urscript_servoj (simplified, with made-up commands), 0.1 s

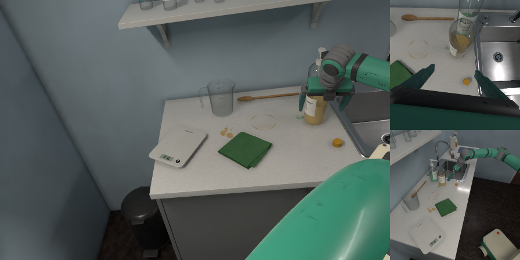R joints 10 94 -85 98 -106 79 -125, 638 418 153, 35 26 -90, 58 -82 -1, 128. Camera -248 38 825, 48 62 -62, 71 -69 -14
servoj([0.1740, 1.6456, -1.4827, 1.7169, -1.8431, 1.3744, -2.1839])
rq_move(0)

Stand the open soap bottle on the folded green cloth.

servoj([0.1586, 1.6244, -1.4899, 1.6688, -1.8681, 1.3621, -2.2177])
